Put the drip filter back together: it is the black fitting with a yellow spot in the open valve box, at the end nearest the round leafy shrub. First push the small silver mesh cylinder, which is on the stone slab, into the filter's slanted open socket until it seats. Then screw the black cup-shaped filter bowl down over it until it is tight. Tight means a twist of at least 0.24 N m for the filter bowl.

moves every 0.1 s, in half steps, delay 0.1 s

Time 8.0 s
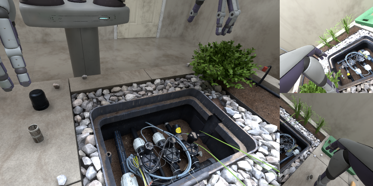C538 R447535311500600499551499414106t516488636i528615637m505616638r482616634 L554524377500600500450500587106t517512636i528385637m505384638r482384634

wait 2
Lr501510502
Lr504541499
Lr506569479
Lr505569459
Lr503543463
hold
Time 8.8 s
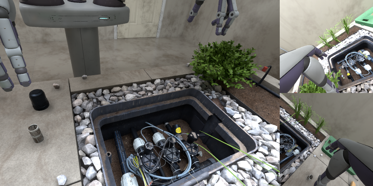C538 R447535311500600499551499414106t516488636i528615637m505616638r482616634 L554524377500600500450500587106t517512636i528385637m506384638r489459608

Lr500505490
Lr500503491
L494504498500496503500t500494501i499506501m500506500
L487512494501490508500t500489501i499511501m500512500
L478518490500484516500t500488501i499512500m500512500
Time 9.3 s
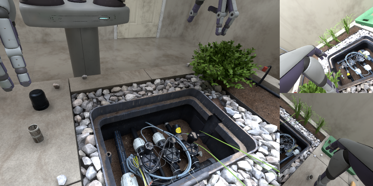C538 R447535311500600499551499414106t516488636i528615637m506616638r482616634 L553525377499600500448499586105t517509636i528389638m505387638r489469589

L474522487501478518500t500488500i499510500m500512500
L470524486502474520500t500489500i499510500m500512500
L467528487504472521500t500488500i499511500m500512500
L464528484504472521500t500489500i499510500m500511500
L464528484505470522500t500496500i500503500m500505500
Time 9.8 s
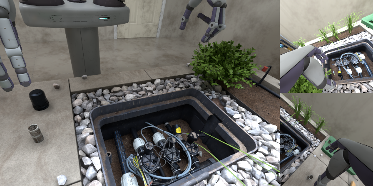C538 R447535311500600499551499414106t516488636i528615637m505616638r482616634 L544532373480598500432486572067t517490637i526406638m506407638r489469588

L466528485505470522500t500497500i500504500m500504500
L464530484505470522500t500497500
L466528485505470519500t501483498i499510499m500509498r500501496
L464526487506470518500t500498500i500502500m500502500r500501500
L466526485506470518500t500503500i500499500m500498500r500500501
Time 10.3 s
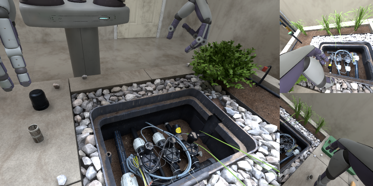C538 R447535311500600499551499414106t516488636i528615637m505616638r482616634 L534539369461592496419468549046t517478636i526415638m506416637r489470586

L464528484508470519500
L466528485508470519500
L466528485506468518500t500501500
L466528485507468516500
L464528487507468516500
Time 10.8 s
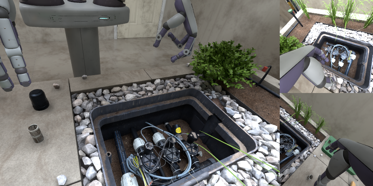C538 R447535311500600499551499414106t516488636i528615637m505616638r482616634 L524546364448584488416451522056t517485637i526412638m505412638r489469588

L466526485507468516500
L466526485507468516500
L464526484507470516500
L464526484509470517500
L464528484509468517500
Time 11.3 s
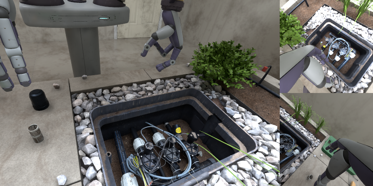C538 R447535311500600499551499414106t516488636i528615637m506616638r482616634 L514553360440576476423437493056t517485637i526412638m506412638r489469588

L464526484507468516500
L466526485507468516500
L466526485509468517500
L464524484509470517500
L464524484509470517500
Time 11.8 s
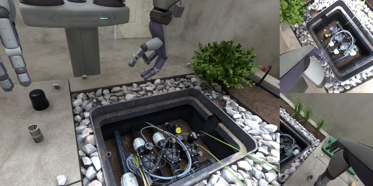C538 R447535311500600499551499414106t516488636i528615637m506616638r482616634 L504560355437569463440427466056t517485637i526412638m506412638r489469588

L463524486509470517500
L461526484509470517500
L463524483509470520500
L463524483509470520500
L461522484509472520500
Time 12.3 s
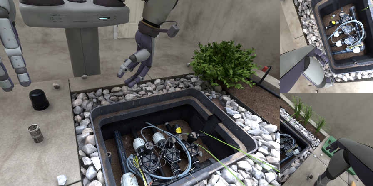C538 R447535311500600499551499414106t516488636i528615637m505616638r482616634 L494567350439562451467423445056t517485637i526412638m505412638r489469588

L461522484509472520500
L461522484511472522500
L460522483510474523500
L461520482510474523500
L463520483510474523500
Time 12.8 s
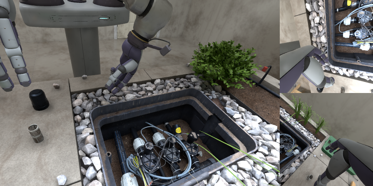C538 R447535311500600499551499414106t516488636i528615637m505616638r482616634 L483572344442555440498425434056t517485637i526412638m505412638r489469588

L461518482508474525500
L460518483510474526500
L461518482510476526500
L461518482510476526500
L461516482510478526500
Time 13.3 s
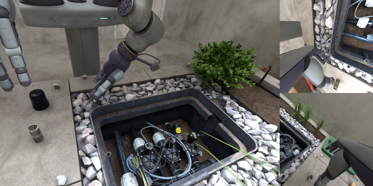C538 R447535311500600499551499414106t516488636i528615637m506616638r482616634 L473577340445549432529434430056t517485637i526412638m505412638r489469588

L462514480509478527500
L462514480510478529500
L462514480510478529500
L462514480509480527500
L461514479507480529500
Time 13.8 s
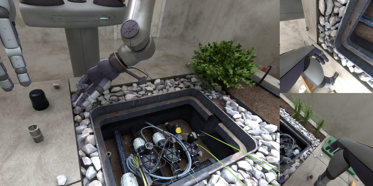C538 R447535311500600499551499414106t516488636i528615637m506616638r482616634 L462581333450542424561455435056t517485637i526412638m506412638r489469588

L461512479509480530500
L462512480509480530500
L465510480509482530500
L465510480507482529500
L468510482506484528500
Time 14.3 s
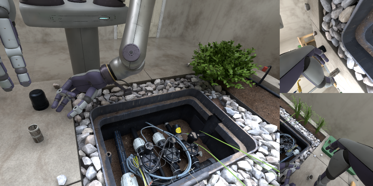C538 R447535311500600499551499414106t516488636i528615637m506616638r482616634 L451584327454536419581480445056t517485637i526412638m505412638r489469588

L473508483506486525500
L480506487505488519500
L485504490503492515500
L489502494502496510500
L494502498
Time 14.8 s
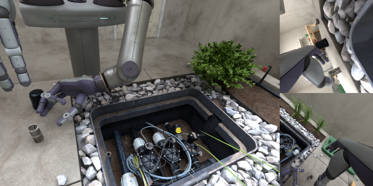C538 R447535311500600499551499414106t516488636i528615637m506616638r482616634 L445585323457531415589498454056t517485637i526412638m506412638r489469588

hold
hold
L500500497t500499500i500501500
L494504488t500498500m500501500
L486508479t500493500i500504500m500503500r500501497
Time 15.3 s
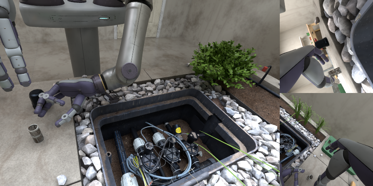C538 R447535311500600499551499414106t516488636i528615637m506616638r482616634 L445586322457531415589500454056t517484637i526412638m506412638r489469588

L484510472t500496500i500505500m500505500r500500499
L484512472t500498500i500501500m500501500
L486510473t500494499i500504499m500504499r500500499
L489508476t500497500i500504500m500504500r500500501
L491506480499498502500i500503500m500502500
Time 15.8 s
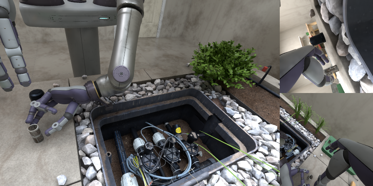C538 R447535311500600499551499414106t516488636i528615637m506616638r482616634 L441588315456531416589500454044t517478636i525417638m506417637r489470587

L492506488t500493499i500505499m500504499r500501497
L495504493t499500500i500501500m500500501r500500501
Lt500495499i500504499m500503499r500500499
Lt500503501i500499501m500500501r500499502
Lt500500501i500501500m500502500
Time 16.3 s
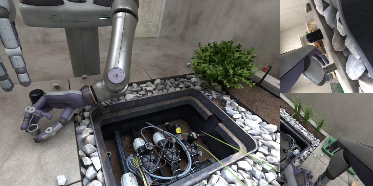C538 R447535311500600499551499414106t516488636i528615637m505616638r482616634 L439589312457531415589500455037t517474636i525422638m505420637r489470587

Lt500498501i500503501m500503501
Lt500495500i500505500m500504500r500500501
Lt500494500i500505500m500505500
Lt500495500i499506500m500505500
Lt500495500m500505500
Lt500496500i500505500m500505500
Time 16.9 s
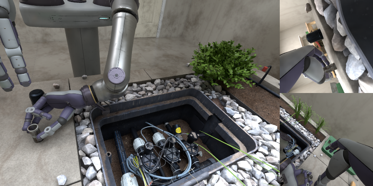C538 R447535311500600499551499414106t516488636i528615637m505616638r482616634 L439589312457531415589500455024t517468637i524429638m505427638r489469588

Lt500498500m500505500
Lt500500499i500501500m500505500
Lt500495498i500503499m500501499
Lt501488497i500505498m500502498r500501497
Lt501481495i499508497m500505497r500502495
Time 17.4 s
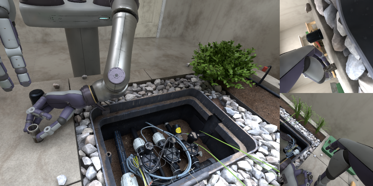C538 R447535311500600499551499414106t516488636i528615637m506616638r482616634 L439589312457531415589500455021t517468637i524431638m505432638r489469588

Lt502481495i499509497m500508497
Li499510497r500501495
Lr500501495
Lr500501495
Lr500501495
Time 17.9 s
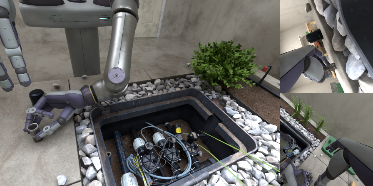C538 R447535311500600499551499414106t516488636i528615637m506616638r482616634 L439589312457531415589500455018t517465637i524431638m506431637r489472580

L500498500r500501495
L500492500r500501495
L500484500r500500495
L500476500
L503472500500502497500
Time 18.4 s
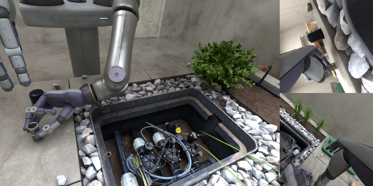C538 R447535311500600499551499414106t516488636i528615637m505616638r482616634 L439587312457531415589500455018t517465637i524431638m505431637r489473573

L515480504493506492500t501483495r500500498
L527490508488512486500
L537494512485516480500
L540492511482518478500
L543494514482520475500
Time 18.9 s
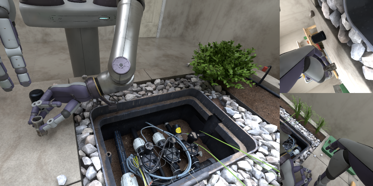C538 R447535311500600499551499414106t516488636i528615637m505616638r482616634 L444583314453529416585488449018t517465637i524431638m505431637r489473571

L543494514480520474500
L543494514480520477500
L543494514482522478500
L543496514483522476500
L541498513483522476500
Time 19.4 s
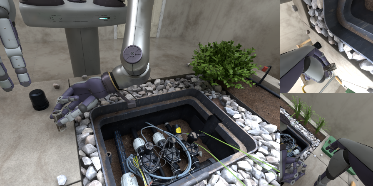C538 R447535311500600499551499414106t516488636i528615637m505616638r482616634 L457581318442525422565457438018t517465637i524431638m506431637r489473570

L543500514483524476500
L544502515484524475500
L545506518486524476500
L545508518486524476500
L545512518489524476500
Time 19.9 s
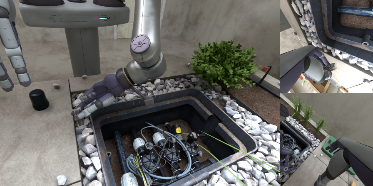C538 R447535311500600499551499414106t516488636i528615637m506616638r482616634 L468582323431528433538435434018t517465637i524431638m506431637r489473570

L546514519489526476500
L547514517490526477500
L547518517492526475500
L546520519493526474500
L547522522496526473500
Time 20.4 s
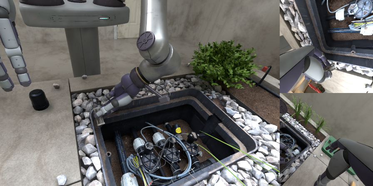C538 R447535311500600499551499414106t516488636i528615637m506616638r482616634 L481586329424539448506424435018t517465637i524431638m505431637r489473570

L547524522497526475500
L549528522497528475500
L549528522499528476500
L549528522499528476500
L548528523500528477500
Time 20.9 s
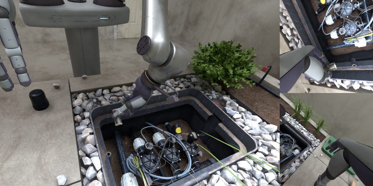C538 R447535311500600499551499414106t516488636i528615637m505616638r482616634 L494594336423555467472425441018t517465637i524431638m505431637r489473570

L548530523502530476500
L548528520503530477500
L549526522503530477500
L551528523503530477500
L550528524505530478500
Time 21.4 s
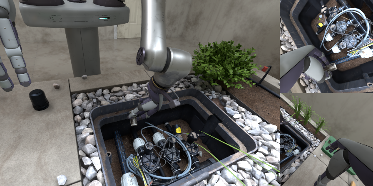C538 R447535311500600499551499414106t516488636i528615637m506616638r482616634 L509602343431571489440435452018t517465637i524431638m506431637r489473570

L550524524506528479500
L552524524508530481500
L552524524508530481500
L550524524509530482500
L550522524509530482500
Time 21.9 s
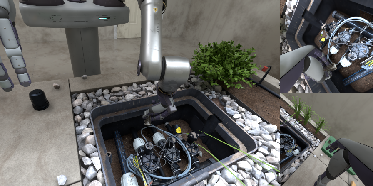C538 R447535311500600499551499414106t516488636i528615637m506616638r482616634 L522609350444582510420449467018t517465637i524431638m506431637r489473570

L551522526511532483500
L554520522511532483500
L551520523512530484500
L554520522512532484500
L552520521511532486500
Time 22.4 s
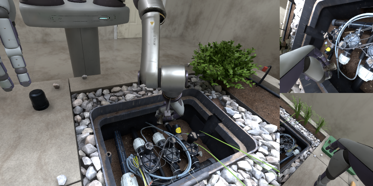C538 R447535311500600499551499414106t516488636i528615637m506616638r482616634 L537614358463587534407465489018t517465637i524431638m506431637r489473570

L552518521513532487500
L551518523516532487500
L552520524514530486500
L557522525512526484500
L549530529506512487500
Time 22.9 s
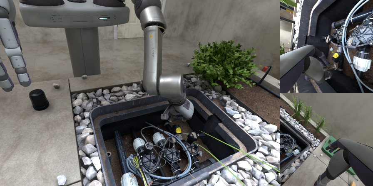C538 R447535311500600499551499414106t516488636i528615637m506616638r482616634 L555620366490584554404478516018t517465637i524431638m505431637r489473570

L539532528496494489500
L521524522488482493500
L506514512484476497500
L498506506487476500500
L495504503492478501500
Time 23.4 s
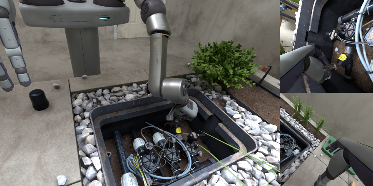C538 R447535311500600499551499414106t516488636i528615637m505616638r482616634 L561626371491587549402485509018t517465637i524431638m506431637r489473570

L495500503493484499500
L496500502496490499500
L499498502497494500500
hold
hold
